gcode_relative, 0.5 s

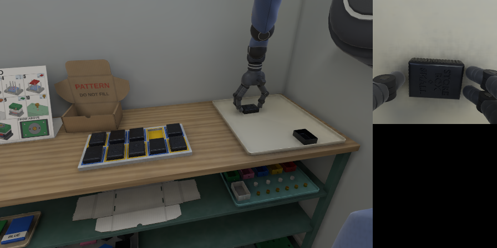R -185 -965 34, 0 -1 -100, 100 -1 0, 84, tips 0 -54 176, 15 53 178, -15 53 178. Base. Camera 337 -80 498, -20 -85 -49, -97 24 -2

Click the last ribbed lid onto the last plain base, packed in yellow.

G91 G1 X-0.2 Y-0.2 Z-1.5 A0.0 B0.0 C0.0 S60.9
M100 (thumb) 0.0 4.1 1.0
M100 (index) 0.0 -9.1 0.0
M100 (middle) 0.0 -9.1 0.0
